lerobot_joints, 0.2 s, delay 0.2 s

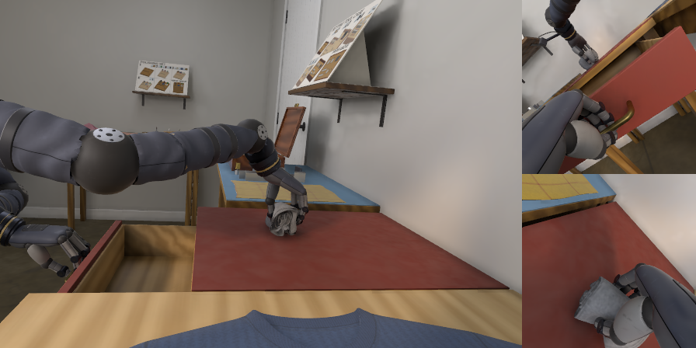R joints 72 37 -59 56 -133 67 -147, 741 -374 826, 0 0 -100, 96 -29 0, 24, tips 16 26 125, 21 65 126, 4 65 125, -12 61 122, -28 61 109. L joints 35 2 -97 111 -30 -82 73, 333 -190 713, 44 -25 -87, -74 45 -50, 0, tips 16 -47 122, 22 -58 124, 4 -58 124, -13 -61 121, -27 -59 109. Torso joints 557. Base. Camera 187 -923 1067, 64 75 -17, 76 -64 8
{"right_j1.pos": 72.3, "right_j2.pos": 37.2, "right_j3.pos": -58.8, "right_j4.pos": 56.4, "right_j5.pos": -132.7, "right_j6.pos": 66.9, "right_j7.pos": -146.9, "right_grip.pos": 25, "right_thumb_x.pos": 16.1, "right_thumb_y.pos": 26.4, "right_thumb_z.pos": 124.5, "right_index_x.pos": 21.1, "right_index_y.pos": 65.3, "right_index_z.pos": 126.0, "right_middle_x.pos": 3.8, "right_middle_y.pos": 65.0, "right_middle_z.pos": 125.2, "right_ring_x.pos": -12.4, "right_ring_y.pos": 61.0, "right_ring_z.pos": 122.0, "right_little_x.pos": -27.9, "right_little_y.pos": 61.4, "right_little_z.pos": 109.4, "left_j1.pos": 34.8, "left_j2.pos": 1.8, "left_j3.pos": -97.5, "left_j4.pos": 110.8, "left_j5.pos": -29.7, "left_j6.pos": -82.3, "left_j7.pos": 73.2, "left_grip.pos": 0, "left_thumb_x.pos": 16.0, "left_thumb_y.pos": -46.8, "left_thumb_z.pos": 121.9, "left_index_x.pos": 21.9, "left_index_y.pos": -58.2, "left_index_z.pos": 124.3, "left_middle_x.pos": 4.3, "left_middle_y.pos": -58.0, "left_middle_z.pos": 124.0, "left_ring_x.pos": -12.9, "left_ring_y.pos": -61.0, "left_ring_z.pos": 121.3, "left_little_x.pos": -27.3, "left_little_y.pos": -59.1, "left_little_z.pos": 108.9, "t1.pos": 557.5, "forward.pos": 0.0, "left.pos": 0.0, "turn_left.pos": 0.0}

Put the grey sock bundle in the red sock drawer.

{"right_j1.pos": 73.1, "right_j2.pos": 44.6, "right_j3.pos": -58.0, "right_j4.pos": 71.8, "right_j5.pos": -132.9, "right_j6.pos": 76.8, "right_j7.pos": -137.5, "right_grip.pos": 10, "right_thumb_x.pos": 15.0, "right_thumb_y.pos": 29.8, "right_thumb_z.pos": 124.5, "right_index_x.pos": 21.0, "right_index_y.pos": 62.3, "right_index_z.pos": 125.4, "right_middle_x.pos": 3.9, "right_middle_y.pos": 64.1, "right_middle_z.pos": 124.9, "right_ring_x.pos": -12.1, "right_ring_y.pos": 58.9, "right_ring_z.pos": 121.4, "right_little_x.pos": -27.8, "right_little_y.pos": 61.4, "right_little_z.pos": 109.4, "left_j1.pos": 34.6, "left_j2.pos": 2.0, "left_j3.pos": -97.3, "left_j4.pos": 111.1, "left_j5.pos": -29.7, "left_j6.pos": -82.1, "left_j7.pos": 73.7, "left_grip.pos": 0, "left_thumb_x.pos": 19.5, "left_thumb_y.pos": -74.8, "left_thumb_z.pos": 104.4, "left_index_x.pos": 20.3, "left_index_y.pos": -42.1, "left_index_z.pos": 117.4, "left_middle_x.pos": 4.9, "left_middle_y.pos": -51.9, "left_middle_z.pos": 120.6, "left_ring_x.pos": -11.9, "left_ring_y.pos": -57.2, "left_ring_z.pos": 120.3, "left_little_x.pos": -26.8, "left_little_y.pos": -56.1, "left_little_z.pos": 108.5, "t1.pos": 557.5, "forward.pos": -0.2, "left.pos": 0.0, "turn_left.pos": 0.0}
